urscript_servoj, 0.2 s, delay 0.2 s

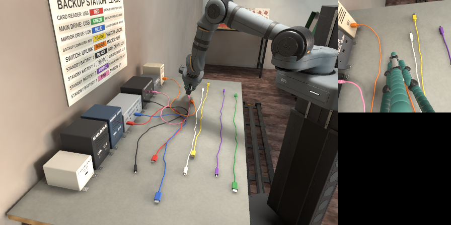R joints -9 73 66 98 75 -46 -37, 290 -512 63, -30 -68 -67, -93 4 37, 24. Torso joints 833. Base. Camera 900 618 552, -35 -82 -45, -92 39 1
servoj([-0.1579, 1.2749, 1.1511, 1.7188, 1.3144, -0.7995, -0.6400])
rq_move(207)
set_torso([0.833])
set_base([0.000, 0.000, 0.0000])

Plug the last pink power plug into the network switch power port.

servoj([-0.1214, 1.2286, 1.2664, 1.6277, 1.3351, -0.8209, -0.6069])
set_base([0.000, 0.000, 0.0002])
